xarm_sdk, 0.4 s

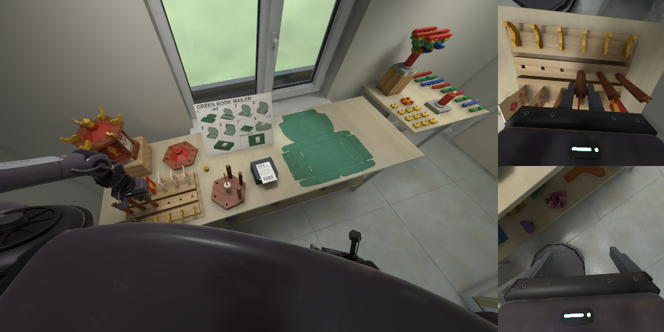R 230 -259 140, 34 0 -94, 0 -100 0, 110. L 270 516 132, 0 0 -100, -50 87 0, 24. Base. Camera 118 17 821, 51 11 -85, 22 -98 0
right.set_servo_cartesian([229.7, -259.3, 139.6, -179.8, -19.9, -0.3])
right.set_gripper_position(850)
left.set_servo_cartesian([269.9, 516.2, 132.2, -179.9, 0.2, -149.9])
left.set_gripper_position(187)
base.move(0.0, 0.0, 0.0)

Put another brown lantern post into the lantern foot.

left.set_servo_cartesian([270.1, 516.5, 136.3, -179.9, 0.0, -149.9])
left.set_gripper_position(0)
base.move(-0.2, -0.1, 0.0)
